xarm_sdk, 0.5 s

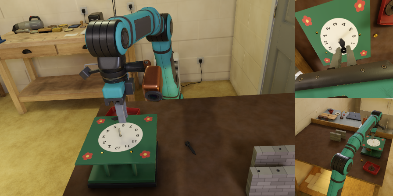R 829 -44 1081, -1 0 -100, -99 -12 1, 15. Base. Camera 1335 164 1453, -83 -21 -51, -19 98 -10
arm.set_servo_cartesian([829.0, -43.5, 1081.2, 179.7, 0.3, -82.8])
arm.set_gripper_position(114)
base.move(0.0, 0.0, 0.0)

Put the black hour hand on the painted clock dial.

arm.set_servo_cartesian([842.4, -58.4, 1063.5, 179.8, 0.0, -81.9])
arm.set_gripper_position(4)
base.move(-0.1, 0.1, 0.0)
